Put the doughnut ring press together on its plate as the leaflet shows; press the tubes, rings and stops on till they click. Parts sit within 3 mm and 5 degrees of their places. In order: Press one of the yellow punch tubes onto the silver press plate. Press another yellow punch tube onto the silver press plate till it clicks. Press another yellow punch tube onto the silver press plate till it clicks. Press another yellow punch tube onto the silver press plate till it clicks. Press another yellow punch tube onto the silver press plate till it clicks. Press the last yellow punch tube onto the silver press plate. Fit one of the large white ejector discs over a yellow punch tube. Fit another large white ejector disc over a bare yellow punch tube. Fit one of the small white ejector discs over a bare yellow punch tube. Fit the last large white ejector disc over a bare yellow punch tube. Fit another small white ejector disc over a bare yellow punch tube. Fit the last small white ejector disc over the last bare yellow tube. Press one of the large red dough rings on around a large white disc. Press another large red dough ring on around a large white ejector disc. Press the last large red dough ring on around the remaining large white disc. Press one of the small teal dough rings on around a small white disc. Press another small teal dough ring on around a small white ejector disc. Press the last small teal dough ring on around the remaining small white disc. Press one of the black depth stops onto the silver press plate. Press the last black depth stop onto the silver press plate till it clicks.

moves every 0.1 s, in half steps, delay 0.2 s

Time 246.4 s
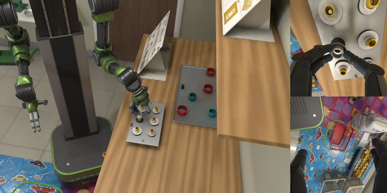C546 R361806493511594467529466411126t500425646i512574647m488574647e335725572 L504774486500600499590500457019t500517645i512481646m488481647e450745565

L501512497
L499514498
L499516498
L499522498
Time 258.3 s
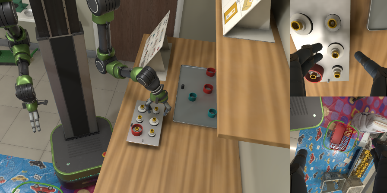C546 R361806493511594467529466411126t500425646i512574647m488574647e335725572 L529772490499600500596500471065t500542645i512460646m488460647e456746552

L606502586502466499500
L608502585502468499500
L608504585501468497500
L608508585501468497500
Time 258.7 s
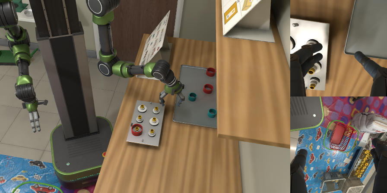C546 R361806493511594467529466411126t500425646i512574647m488574647e335725572 L547772506499600499600501491065t500542645i512460646m488460647e460747548

L607510588502466499500
L606514586502466499500
L606516586502468499500
L606518586501468497500
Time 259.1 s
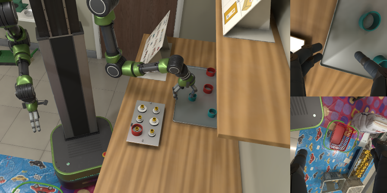C546 R361806493511594467529466411126t500425646i512574647m488574647e335725572 L566773521499600499599501510065t500542645i512460646m488460647e470746545

L606518586501468497500
L606518586502468499500
L606520584502468499500
L603522583502468499500
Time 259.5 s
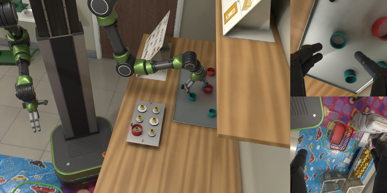C546 R361806493511594467529466411126t500425646i512574647m488574647e335725572 L584776536500600499596501529065t500542645i512460646m488460647e484743544

L597526579501470497500
L576528562501476497500
L554528542501482497500
L529520520
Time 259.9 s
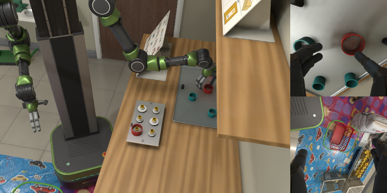C546 R361806493511594467529466411126t500425646i512574647m488574647e335725572 L602780551499600499589501546065t500542645i512460646m488460647e500737546

hold
hold
hold
hold
